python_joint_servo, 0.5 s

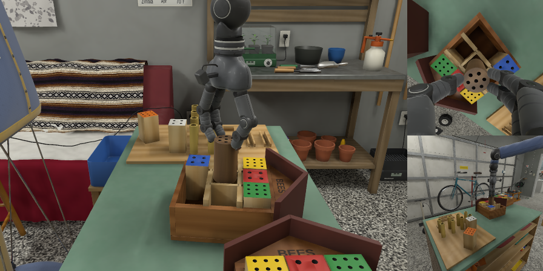R joints 124 39 -125 102 -73 22 20, 777 -287 1039, -1 -1 -100, -62 79 0, 43, tips 0 -33 176, 15 32 178, -15 34 178. Torso joints 661. Base. Camera 719 -958 1319, 1 92 -38, 100 -1 0
arm.servo_j([2.158, 0.678, -2.185, 1.785, -1.275, 0.384, 0.354])
arm.gripper.move(0.043)
arm.move_thumb(0.000, -0.033, 0.176)
arm.move_index(0.015, 0.032, 0.178)
arm.move_middle(-0.015, 0.034, 0.178)
torso.move(0.661)
base.move(0.000, 0.000, 0.000)

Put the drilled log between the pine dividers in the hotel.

arm.servo_j([2.105, 0.692, -2.188, 1.797, -1.237, 0.328, 0.366])
arm.gripper.move(0.028)
arm.move_thumb(0.000, -0.006, 0.166)
arm.move_index(0.015, 0.011, 0.172)
arm.move_middle(-0.015, 0.011, 0.171)
torso.move(0.662)
